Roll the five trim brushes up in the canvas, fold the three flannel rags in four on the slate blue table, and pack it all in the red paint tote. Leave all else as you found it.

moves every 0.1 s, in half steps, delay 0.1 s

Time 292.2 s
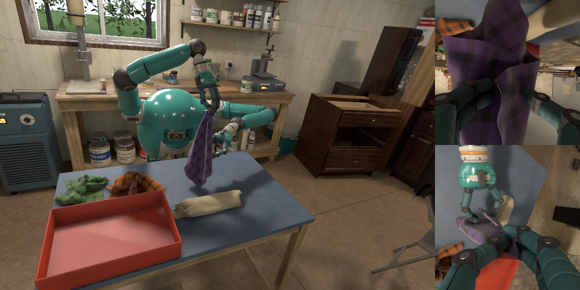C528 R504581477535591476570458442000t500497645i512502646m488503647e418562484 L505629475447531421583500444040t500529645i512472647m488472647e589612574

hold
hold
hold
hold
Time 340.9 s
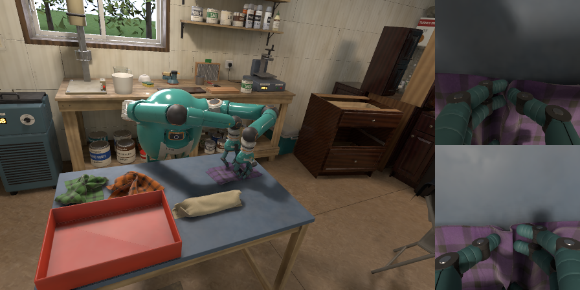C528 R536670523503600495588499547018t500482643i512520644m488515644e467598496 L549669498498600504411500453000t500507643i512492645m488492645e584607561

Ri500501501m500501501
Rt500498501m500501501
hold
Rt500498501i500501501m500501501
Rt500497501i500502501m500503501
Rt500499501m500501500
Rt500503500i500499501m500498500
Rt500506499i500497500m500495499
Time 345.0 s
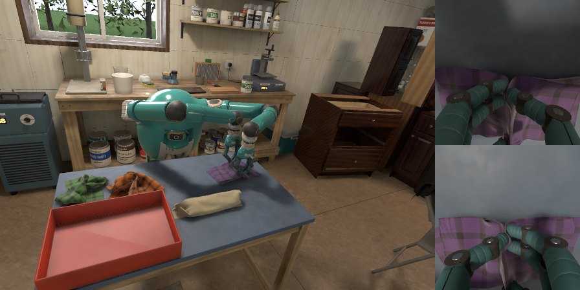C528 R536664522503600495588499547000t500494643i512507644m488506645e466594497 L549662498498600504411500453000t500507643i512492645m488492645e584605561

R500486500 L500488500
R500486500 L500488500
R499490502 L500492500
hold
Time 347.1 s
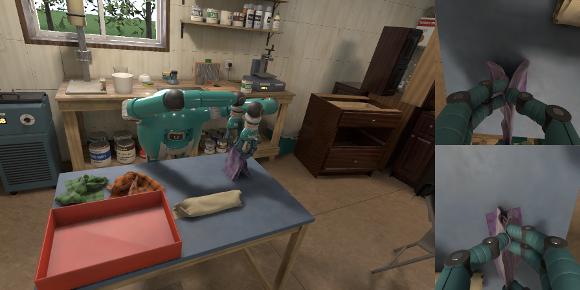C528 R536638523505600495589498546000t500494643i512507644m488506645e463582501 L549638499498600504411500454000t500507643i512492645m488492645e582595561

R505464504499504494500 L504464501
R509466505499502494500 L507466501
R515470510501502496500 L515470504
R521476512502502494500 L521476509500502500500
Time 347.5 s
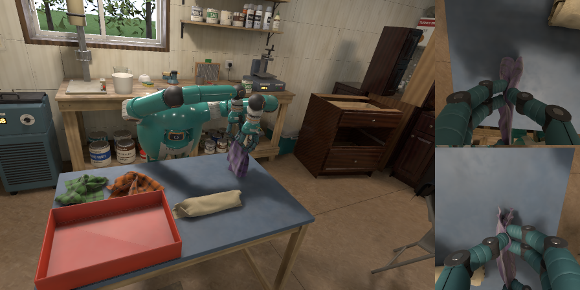C528 R537631523508600495589495545000t500494643i512507644m488506645e462579502 L550631499498600504411500454000t500507643i512492645m488492645e581593561

R527484514501500493500 L528484512
R532492518501500493500 L533490513498504499500
R534496519502500494500 L534496514
R532498518501500496500e518504529 L534498514500504500500
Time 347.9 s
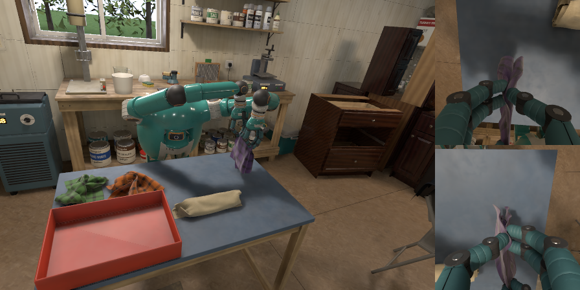C528 R543627526512599495589491544000t500494643i512507644m488506645e465579506 L555627501498600503411500455000t500507643i512492645m488492645e582593564

R526498513501500496500e513498526 L527498511
R520498511e508502519 L519498508
R509500507500498497500 L510500503
L506502499
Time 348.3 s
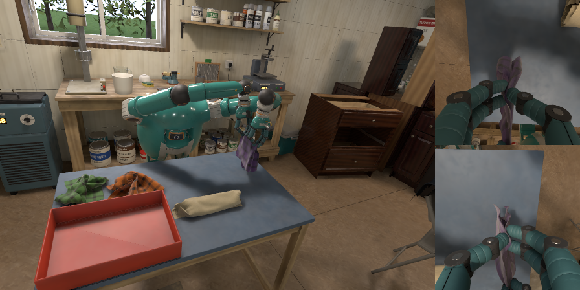C528 R548627529515599496589488544000t500494643i512507644m488506645e468580512 L561626504498600503410500457000t500507643i512492645m488492645e583593568

hold
L501502498498500499500
hold
hold
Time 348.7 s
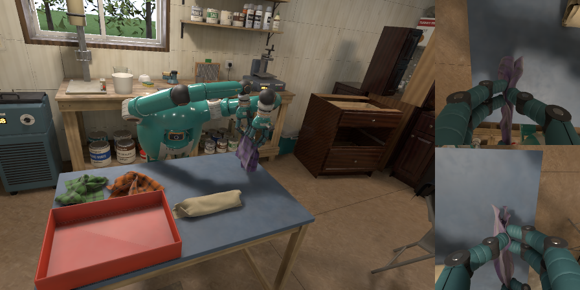C528 R549627529516599496589487545000t500494643i512507644m488506646e468580512 L561626504499600503410500457000t500507643i512492645m488492645e583593569

hold
hold
hold
hold
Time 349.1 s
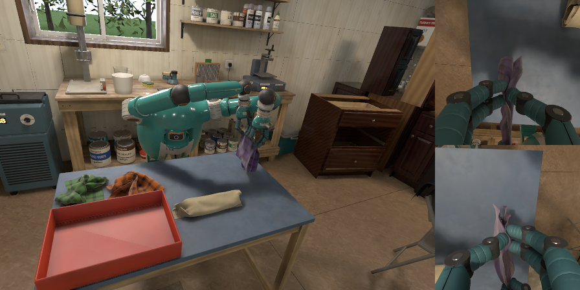C528 R549627529516599496589487545000t500494643i512507644m488506646e468580512 L561626504499600503410500457000t500507643i512492645m488492645e583593569

hold
hold
hold
hold
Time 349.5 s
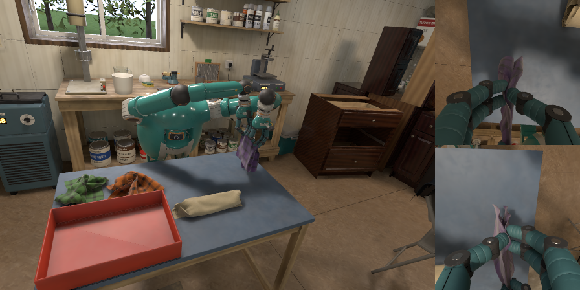C528 R549627529516599496589487545000t500494643i512507644m488506646e468580512 L561626504499600503410500457000t500507643i512492645m488492645e583593569

hold
R501504498497502498500 L501498496498500499500
R501506496492502497500 L501496493494500498500
R500506490488500496500 L500494490491500495500
R501508488485500496500 L501492488488500496500
R503510487484500495500e498504493 L501492486487500494500
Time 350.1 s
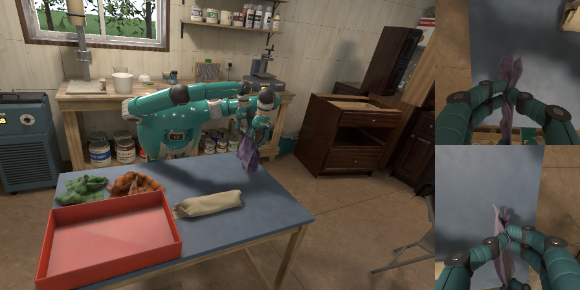C528 R549627528518598491589488545000t500494643i512507644m488506645e468579511 L561625503501600499410500457000t500507643i512492645m488492645e584593569

R501510486482500494500e496504489 L501492486487500494500
R502510484482500494500e497506490 L500490487489500494500
R502510484482502494500e499504494 L501490488488500493500
R502512484484502495500e499504494 L500490487487500494500
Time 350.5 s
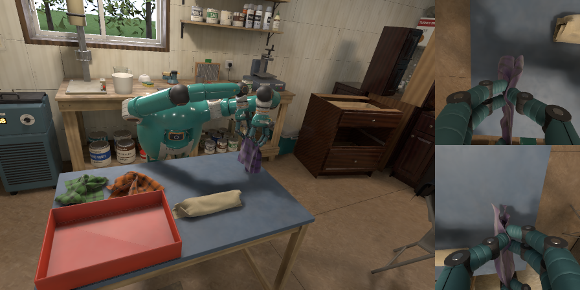C528 R550629524523595479588489546000t500494643i512507644m488506645e467580510 L562623500505599490410500457000t500507643i512492645m488492645e584592570

R502508484484500495500e499504494 L501490488487500494500
R502508484482500494500e499504494 L500490487488500496500
R504508482482502494500e498508493 L500490487488500496500
R503508480482502494500e501506496 L500490487487500494500
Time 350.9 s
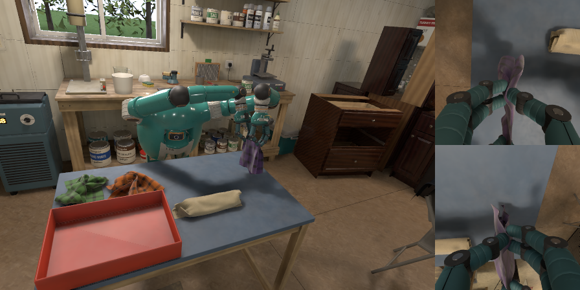C528 R550631521527591467588491547000t500494643i512507644m488506645e467581509 L562621497509598481410500457000t500507643i512493645m488492645e584592571

R504510482484502495500e501508496 L501492488488500493500
R504508482484500495500 L500490490489500494500
R505508481483500492500 L500490487488500496500
R505506481483502492500 L500490487487500494500
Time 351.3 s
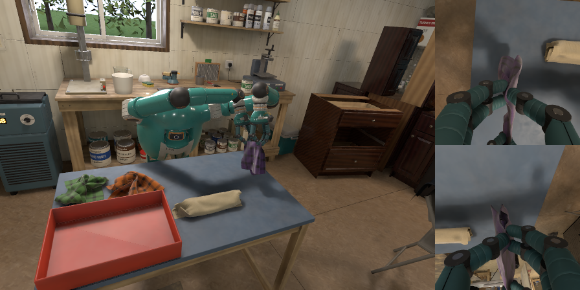C528 R551633516530585456588493547000t500494643i512507644m488506645e468582508 L562619495513595472410500457000t500507643i512493645m488492645e584591573

R503506480482502494500 L501492488487500494500
R505506481484500495500 L501492488489500494500
R506506479484500495500e501506498 L501490488489500494500
R505506478482502494500e504514495 L500490487487500494500
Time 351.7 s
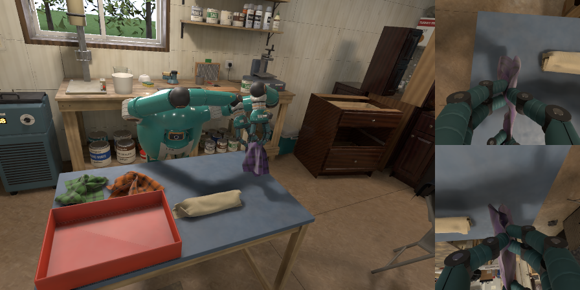C528 R553634512534577446588494547000t500494643i512507644m488506645e467582508 L562617492517592464410500457000t500507643i512493645m488492645e584591574

R505506478485502493500e504512495 L500490490487500494500
R505506484487502494500e503508500 L499492492491500495500
R503504490490502497500e503506500 L501496493492500497500e498494506
R501502496494500498500e501504498 L501498496
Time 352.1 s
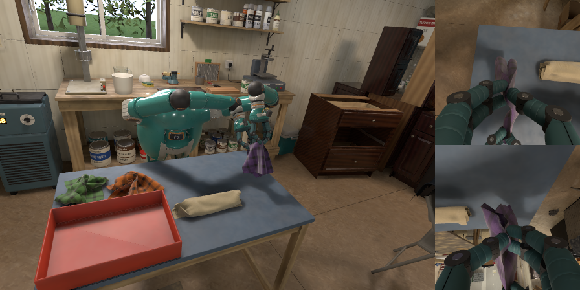C528 R554635507537569437588496547000t500494643i512507644m488506645e468584507 L562615489521587456410500457000t500507643i512493645m488492645e584591575

Re498500499
hold
hold
hold
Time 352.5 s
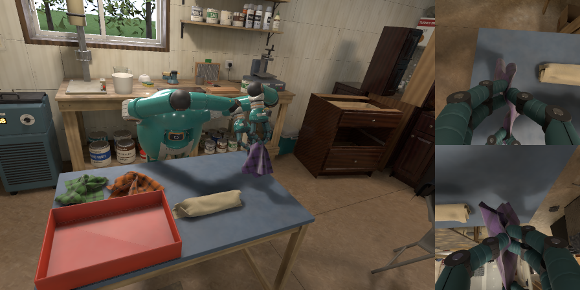C528 R554635506538567436588496547000t500494643i512507644m488506645e468584507 L563615489522586454410500457000t500507643i512493645m488492645e584591575

R500500500
hold
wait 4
R501502496497500498500 L498498499
R502502491492500497500 L498496499497500498500
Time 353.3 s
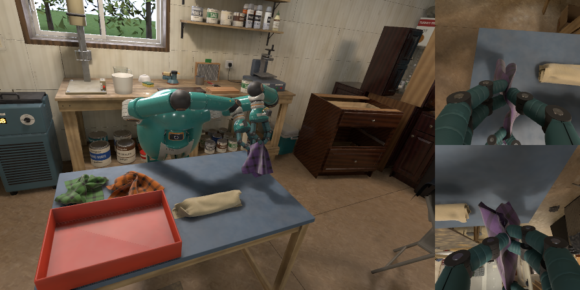C528 R554635506537567436588496547000t500494643i512507644m488506645e468584507 L563615489522586454410500457000t500507643i512493645m488492645e584591575

R504502488488500496500 L498492499494500498500
R504500488487500494500 L498490499492500497500
R504500485485500493500 L500490497492500497500
R505502484483500492500 L500490497492500497500
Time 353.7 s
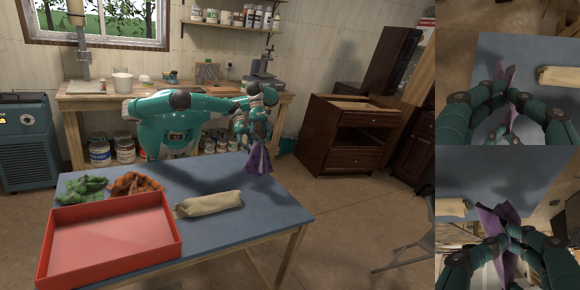C528 R555635504540560431588496547000t500494643i512507644m488506645e469585508 L562613488523584451410500457000t500507643i512493645m488492645e584591576

R506502482483500492500 L500490497492500497500
R506500482485500493500 L498490499492500497500
R505500481485500493500 L497490498492500497500
R505500481483500492500 L498490496492500497500
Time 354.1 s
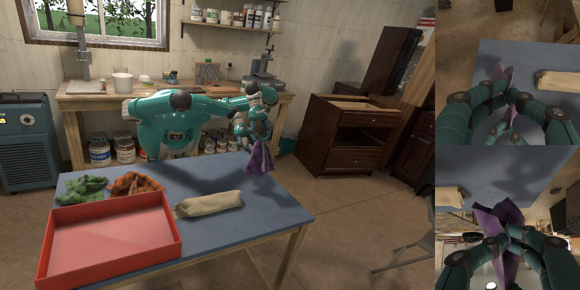C528 R556635500543550424588497548000t500494643i512507644m488505645e469585508 L562611488525581447410500457000t500507643i512493645m488492645e585590577

R505498481483500492500 L498490496492500497500
R506498482485500493500 L498490499492500497500
R508496481485500493500e505500509 L498490499492500497500
R508496481486500492500 L498490499492500497500
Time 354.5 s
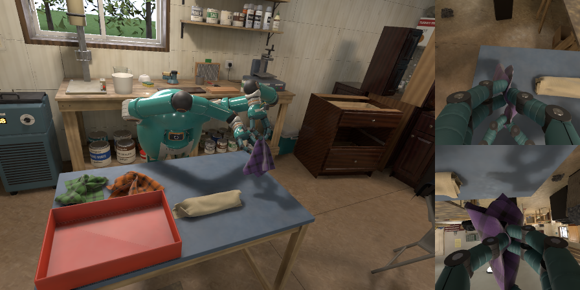C528 R557635496545538419588498548000t500494643i512507644m488505645e470586509 L562609487528577442410500457000t500507643i512493645m488492645e585590578

R508496481485500490500 L500488497492500497500
R506496479483502492500 L500490497492500497500
R506494479485502493500 L500490497492500497500
R506494482485500493500 L498490499492500497500
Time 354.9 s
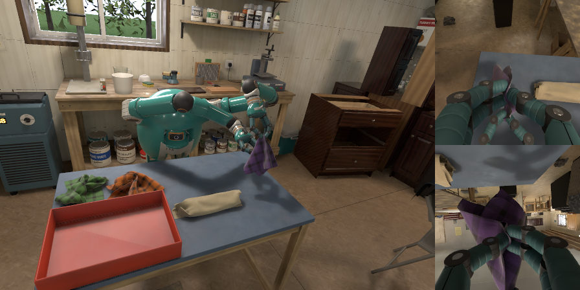C528 R559634491547526415588498548000t500494643i512507644m488505645e471587510 L562607486529573438410500457000t500507643i512493645m488492645e585590579

R506494479485500493500 L497490498492500497500
R506492479485500493500 L497490498492500497500
R505494484487500494500 L500492497494500498500
R505496491491500495500 L500494500496500499500
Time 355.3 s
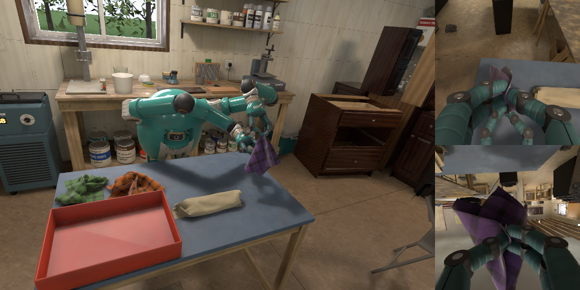C528 R561632487547514413588499548000t500494643i512507644m488505645e472589511 L561604486531568434410500457000t500507643i512493645m488492645e585590580

L500498500
R500500497
hold
hold
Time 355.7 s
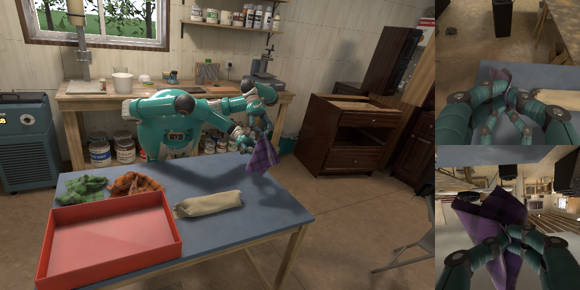C528 R561631486548509413588499548000t500494643i512507644m488505645e473590511 L561604486532567433410500457000t500507643i512493645m488492645e585590580

hold
hold
hold
hold
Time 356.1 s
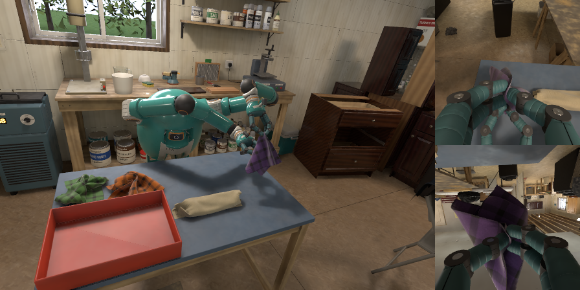C528 R561631485548509413588499548000t500494643i512507644m488505645e473590511 L561604486532567433410500457000t500507643i512493645m488492645e585590580

hold
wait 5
R497498508505498504500 L498498499503500500500
R489496517511498506500 L497496500506500502500
R483492525519498508500 L496496499509500505500
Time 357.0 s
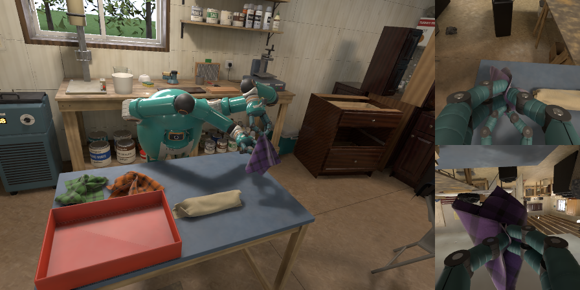C528 R561631487548512413587499548000t500494643i512507644m488505645e473589511 L561604485532568434410500457000t500507643i512493645m488492645e585590579

R480488532525498510500e478482473 L496494499512500507500
R478484534528496512500 L496494499515500507500
R478484534528496512500 L496494499513500506500
R478480534528496512500 L496496499513500506500
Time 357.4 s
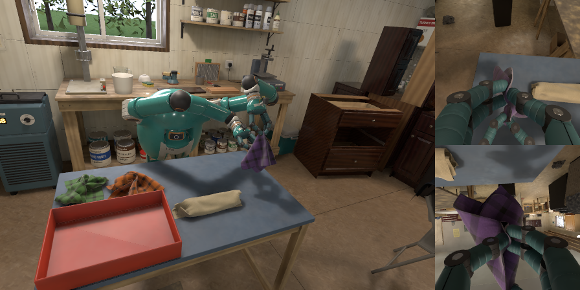C528 R556629493548532418587497550000t500494643i512507644m488505645e468585506 L560603485528575440410500457000t500507643i512493645m488492645e584588576

R480476532528498512500 L494494501515500507500
R482472529527498511500e481488482 L496494499515500507500
R483470528527498511500e485502478 L496494499513500506500
R482468526528498512500 L496496499513500506500
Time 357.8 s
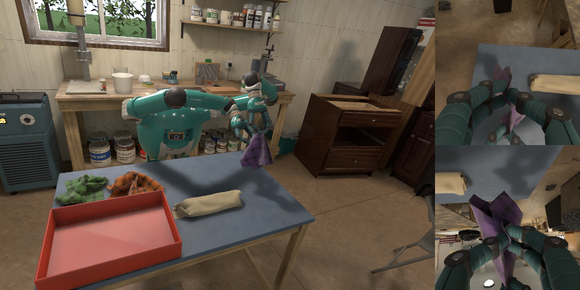C528 R552624501546552428586494551000t500494643i512507644m488505645e464581503 L559602486524582449410500457000t500507643i512493645m488492645e582587571

R481464524528496512500 L494496498513498506500
R483460522528496510500 L496494499513498506500
R485460519530498511500 L496494499515500507500
R488458516530498511500 L496496499515500507500
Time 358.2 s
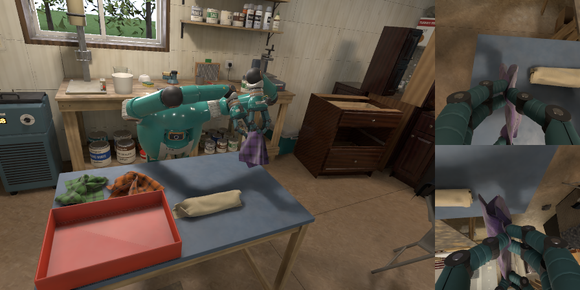C528 R547615506542572444585490551000t500494643i512507644m488506645e460579499 L558600486520589459410500457000t500507643i512493645m488492645e579585565

R489458514528498510500 L496496499513500506500
R489456511527498511500 L494496498513500506500
R491454508527498511500 L494494498515500507500
R493454505528498510500 L497494498512500507500e486484486
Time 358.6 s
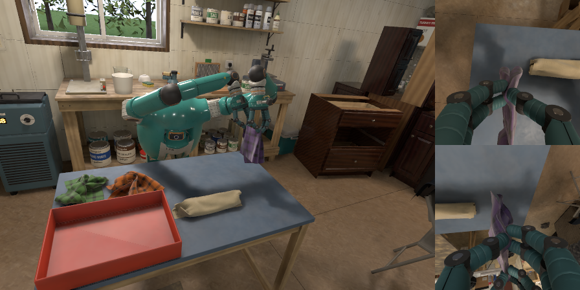C528 R545607509537583459585487550000t500494643i512507644m488506646e459577500 L557600486516593467410500457000t500507643i512493645m488492645e577584561

R495454503528498510500 L496496499512500507500
R495462503522498507500 L496496499511500506500e487486490
R495474503516500505500 L498498499509500502500
R496486502508500503500
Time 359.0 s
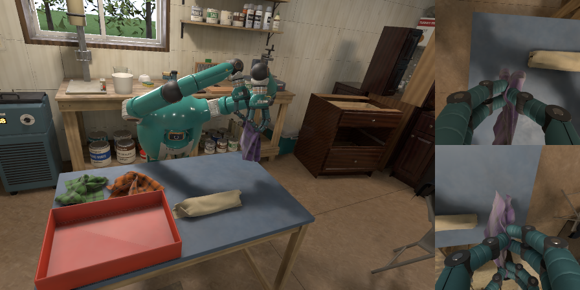C528 R544598509532592476586483549000t500494643i512507644m488506646e460575503 L556598486511596475410500457000t500507643i512493645m488492645e574581558

hold
hold
hold
hold
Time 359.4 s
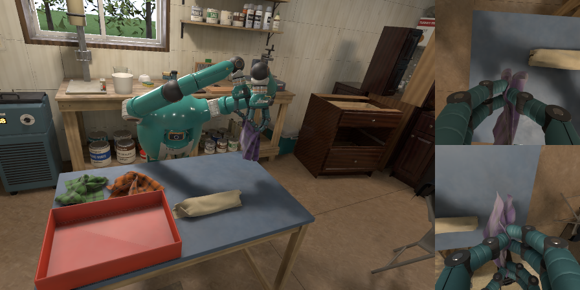C528 R543597509531593478586483548000t500494643i512507644m488506646e461574504 L556598486512597477410500457000t500507643i512493645m488493645e574580558

hold
Lt500488493i500510495m500510495
Lt500501499i500498499m500498499
Lt500514502i500487501m500487501
Lt500517503i500484502m500485502
